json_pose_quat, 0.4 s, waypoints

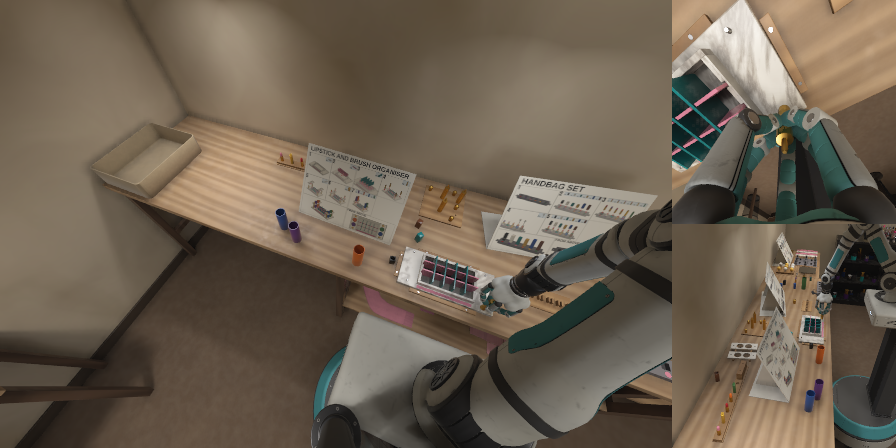R 402 -175 873, -1 0 -100, -100 -7 1, 14, tips 0 -15 146, 12 -10 146, 14 7 146, -2 14 146, -14 2 146. Base. Camera 8 211 1676, 52 20 -83, 36 -93 0
{"arm": {"position": [0.402, -0.175, 0.873], "rotation": [0.001, 0.732, -0.682, -0.004], "gripper": 0.014, "thumb": [0.000, -0.015, 0.146], "index": [0.012, -0.010, 0.146], "middle": [0.014, 0.007, 0.146], "ring": [-0.002, 0.014, 0.146], "little": [-0.014, 0.002, 0.146]}, "base": [0.000, 0.000, 0.000]}

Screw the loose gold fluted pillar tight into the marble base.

{"arm": {"position": [0.403, -0.175, 0.875], "rotation": [0.001, 0.696, -0.718, -0.005], "gripper": 0.000, "thumb": [0.000, -0.013, 0.145], "index": [0.009, -0.007, 0.144], "middle": [0.010, 0.006, 0.144], "ring": [-0.002, 0.011, 0.144], "little": [-0.010, 0.000, 0.144]}}
